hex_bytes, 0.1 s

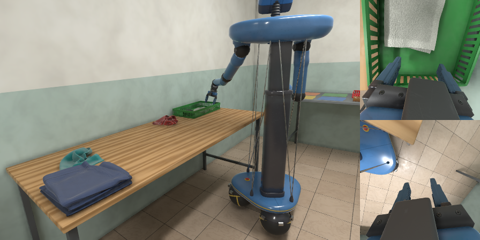R 886 415 2018, -3 99 15, 9 -15 98, 50. L 298 439 2311, -31 95 -5, -72 -20 66, 89. Base. Camera 505, -1 26 97, 100 5 0

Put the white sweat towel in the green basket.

8008008008008008007808027F880280280D8101C9800800800
